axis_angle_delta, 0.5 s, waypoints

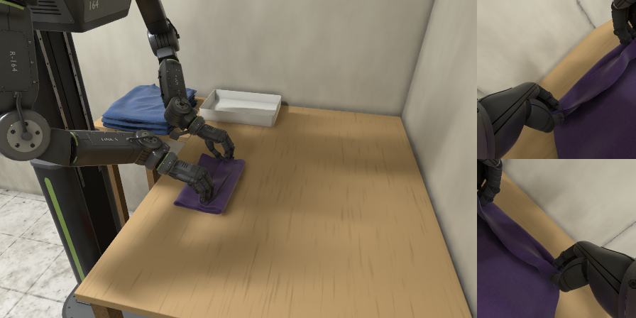R 353 -77 34, 33 1 -94, 94 4 33, 4, tips 14 36 102, 18 52 106, 3 52 105, -11 49 103, -23 49 92. L 355 106 34, 33 -2 -94, -94 6 -33, 3, tips 14 -37 102, 17 -52 105, 3 -53 105, -10 -49 102, -23 -50 92. Base. Camera 610 -766 612, -19 82 -54, 97 23 0

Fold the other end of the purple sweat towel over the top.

right position: -1.1 -0.1 -0.3; rotation: 0.01 1.00 0.00 4.1; gripper: 2.5; thumb: -0.1 -1.5 0.2; index: 0.0 0.4 -0.1; middle: 0.0 0.5 0.0; ring: 0.0 0.9 0.0; little: 0.0 1.0 0.0
left position: -1.1 0.1 -0.4; rotation: 0.12 0.99 0.00 4.4; gripper: 2.3; thumb: -0.1 1.5 0.3; index: 0.0 -0.4 0.0; middle: 0.0 -0.3 0.0; ring: 0.0 -0.9 0.0; little: 0.0 -0.9 0.0
base: 0.0 0.0 0.0
